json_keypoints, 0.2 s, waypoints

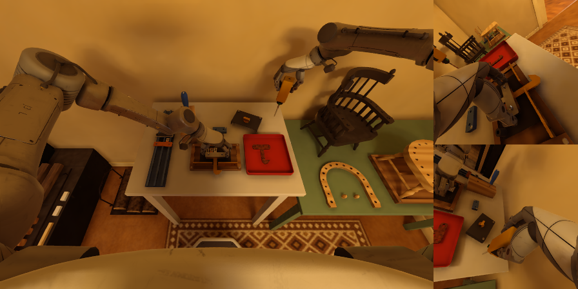R 739 -291 223, 3 -2 -100, 43 90 0, 36, tips 14 23 134, 25 75 136, 7 75 136, -11 75 131. L 527 6 39, 0 -2 -100, 0 100 -2, 87, tips 10 1 134, 26 -102 136, 7 -102 135, -11 -47 60. Base. Head 0 55. Camera 130 -2 681, 57 0 -82, 0 -100 0
{"right": {"points": [734.4, -288.8, 342.7, 726.5, -316.1, 222.8, 750.7, -265.8, 222.8], "thumb": [14.1, 23.2, 133.7], "index": [24.8, 74.9, 135.5], "middle": [6.9, 75.4, 135.5], "ring": [-10.9, 75.5, 131.3]}, "left": {"points": [526.1, 9.0, 159.1, 526.5, 59.6, 37.8, 526.7, -47.4, 40.5], "thumb": [10.1, 1.1, 134.0], "index": [25.9, -102.1, 135.6], "middle": [6.5, -102.1, 135.4], "ring": [-10.7, -46.8, 60.2]}, "base": [0.0, 0.0, 0.000], "head": [0.000, 0.959]}

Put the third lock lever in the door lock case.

{"right": {"points": [734.1, -288.9, 344.0, 729.6, -309.4, 224.1, 747.2, -272.7, 224.1], "thumb": [19.1, 62.2, 119.7], "index": [22.9, 52.0, 128.5], "middle": [6.4, 63.3, 131.4], "ring": [-10.8, 70.2, 130.0]}, "left": {"points": [526.1, 9.2, 173.7, 526.5, 61.2, 52.4, 526.7, -48.7, 55.1], "thumb": [10.1, 3.1, 134.0], "index": [25.9, -104.1, 135.6], "middle": [6.5, -104.1, 135.4], "ring": [-10.7, -46.1, 60.5]}, "base": [0.0, -0.1, 0.000]}
